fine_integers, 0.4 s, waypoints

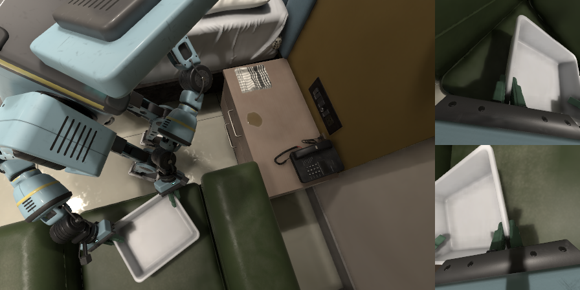R 145 -464 85, 53 -11 -84, -63 -72 -30, 10. L 312 -279 82, 33 -63 -70, -62 -70 34, 11. Camera 434 -341 1049, -2 33 -94, 97 23 6
14487,-46393,8468,-26894,11321,-8392,1026,31180,-27877,8159,23722,-7235,7304,1074

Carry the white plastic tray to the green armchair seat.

14459,-46260,7093,-26808,11474,-8308,641,31213,-27800,6809,23630,-7313,7392,673
